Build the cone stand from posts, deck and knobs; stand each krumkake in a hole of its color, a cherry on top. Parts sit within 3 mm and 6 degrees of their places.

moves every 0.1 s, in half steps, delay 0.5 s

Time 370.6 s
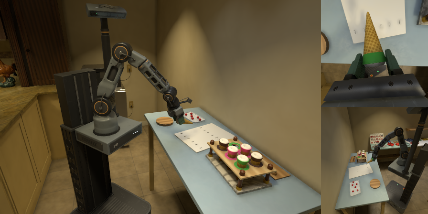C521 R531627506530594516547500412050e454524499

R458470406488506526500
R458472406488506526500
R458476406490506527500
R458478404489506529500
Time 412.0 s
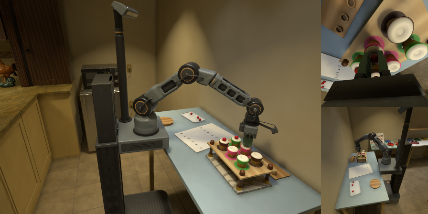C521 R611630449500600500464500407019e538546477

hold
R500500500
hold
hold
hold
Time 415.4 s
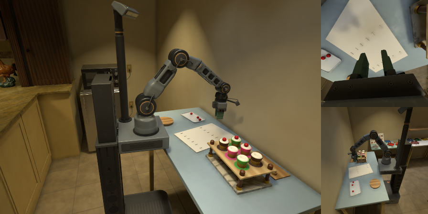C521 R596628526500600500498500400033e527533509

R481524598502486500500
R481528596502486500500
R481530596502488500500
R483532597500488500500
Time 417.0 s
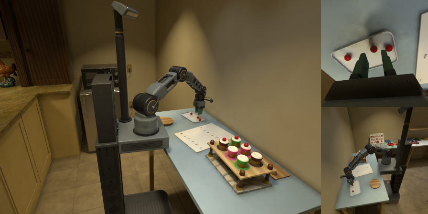C521 R581656602500600499531499405033e531563550

R500542498500498500497
R502542498
R502530498
R500516500
hold
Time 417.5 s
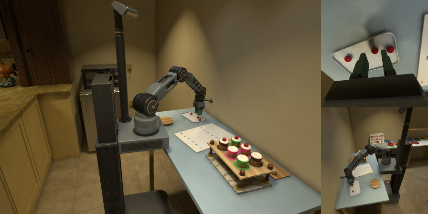C521 R581657602500600500532500405033e531563550

hold
R500500498500500500497
R500500498
R500500500500500500497
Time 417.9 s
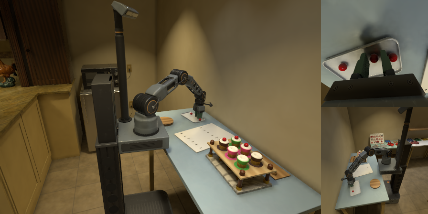C521 R581665602500600500532500405030e533568551

hold
R500500500500500500497
hold
R500498500500500500497
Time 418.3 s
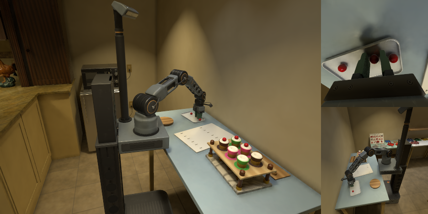C521 R581666602500600500532500405027e533568551

hold
R500500500500500500497
hold
R500500500500500500497
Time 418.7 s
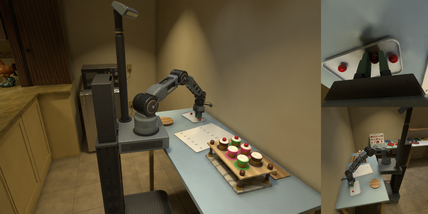C521 R581666602500600500532500405021e533568551

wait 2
R499476496
R500450490
R503432468500504500500
R505430442500508502500
R506436422500510502500
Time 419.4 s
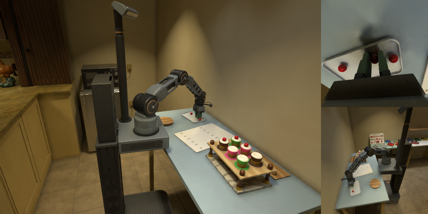C521 R581665602500600500532500405019e533568551

R506446410500512500500
R506454406500512500500
R507460402500512500500
R507466400500512500500
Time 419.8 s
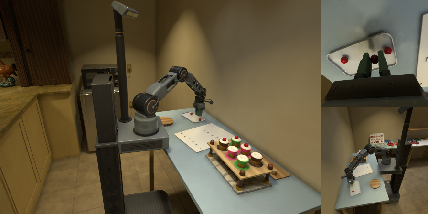C521 R581656599500600500531500405019e531560548

R505468400498512502500
R506472398498514502500
R508474398500514500500
R508476398500512500500
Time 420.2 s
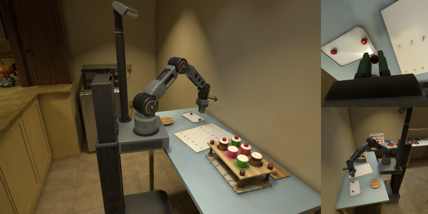C521 R583644580500600500523500403019e528545536

R508478396498512500500
R508480396498514500500
R508480398500514500500
R508482396500514500500
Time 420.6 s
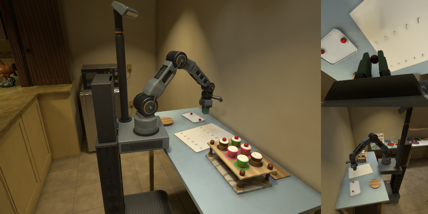C521 R584636558500600500513500401019e525536523

R508484396498514502500
R506486396498512502500
R508486396498512500500
R508488394498514500500
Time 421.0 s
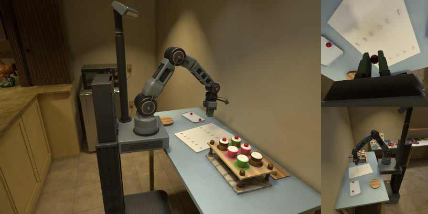C521 R586631535500600500504500400019e522530512

R508488394500514500500
R508490396500514500500
R508492396498512500500
R508494396498512500500
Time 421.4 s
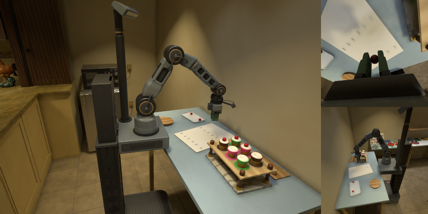C521 R587627512499600501493501400019e520527503

R506496396498514500500
R506498396498514500500
R508502396500514500500
R509506400500512500500
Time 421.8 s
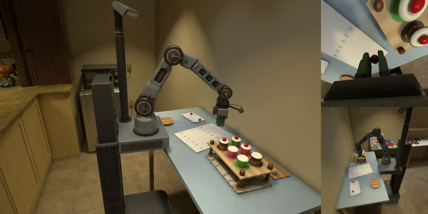C521 R589625489500600501483501402019e519527495

R506510410498512500500
R504518434498508500500
R502522458500504500500
R503514480500502500500
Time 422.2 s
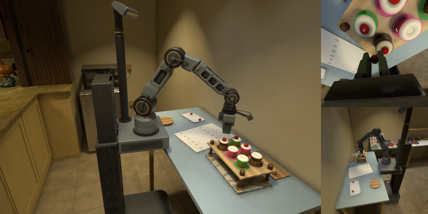C521 R591624466500600500473500404019e521529486

hold
hold
hold
hold
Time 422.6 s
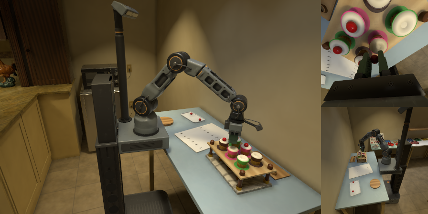C521 R592626446500600501465501406019e525534478

R502508502498502500500
R501518504
R501520504
R502516500
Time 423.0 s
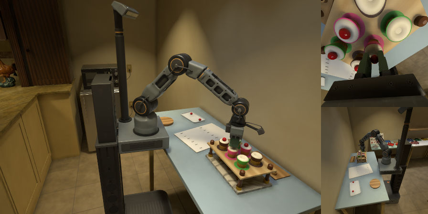C521 R592628444500600501464501407019e526536476

R500510500
hold
hold
R500500500500500502511
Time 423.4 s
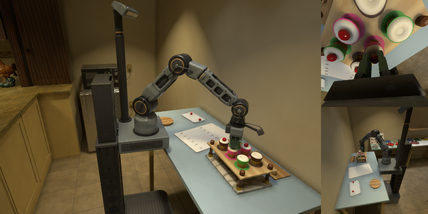C521 R593630444500600500463500407019e527536476

hold
hold
hold
hold
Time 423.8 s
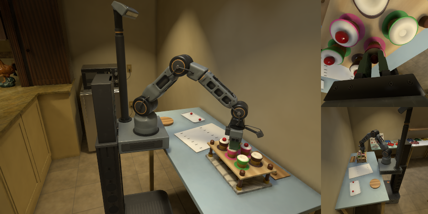C521 R593632444500600500463500407019e528537476

hold
hold
hold
hold
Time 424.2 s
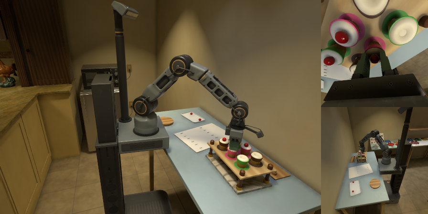C521 R593632444499600500463499407030e528537476

hold
hold
R499482506500498500500
R500462516500496500505
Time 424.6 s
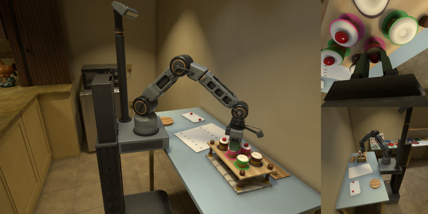C521 R593632444499600500463499407030e528537476

R497460544500492498500
R495470574500486500500
R496482594500480500500
R496492603500478500500
R494498604500478500500
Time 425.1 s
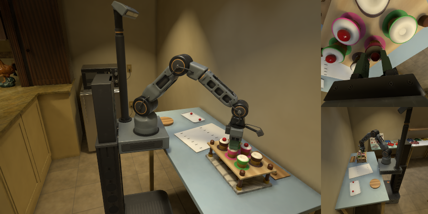C521 R593630445499600500464499407030e528536476

R494502606502478500500
R494504606502480500500
R494506604500480500500
R496510605500478500500
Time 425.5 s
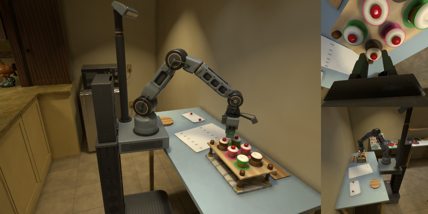C521 R592624462500600499476499403035e523531484

R494512604502478500500
R494512604502478500500
R494514604502478500500
R494516604502480500500
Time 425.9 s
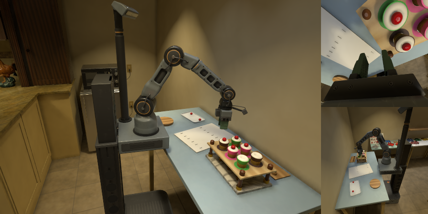C521 R590624486500600499492499400035e520528493

R496518605502480500500
R496518605500478500500
R494520604500478500500
R494522602502480500500
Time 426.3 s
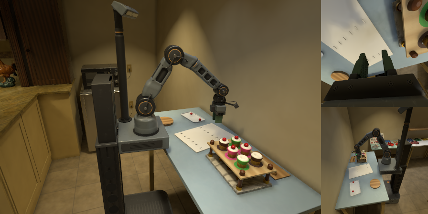C521 R589627509500600499509499400035e520527501

R496524603502480500500
R496526603502478500500
R494526602502478498500
R495528600502480498500
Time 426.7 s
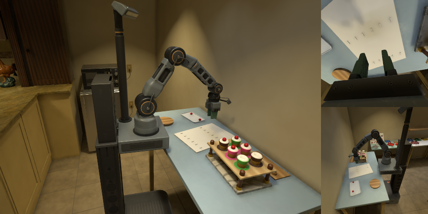C521 R587631532500600499525499403035e522530510

R495532598502480500500
R495538598500480500500
R495542596500482500500
R497548587502482500500
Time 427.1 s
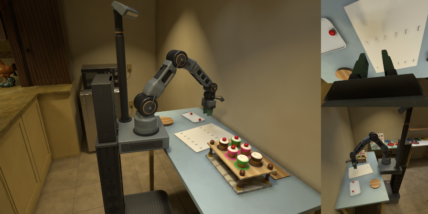C521 R586636555500600500541500409035e526535521

R499552573502484500500
R499548548502490500500
R500538524
R501520508500498498500
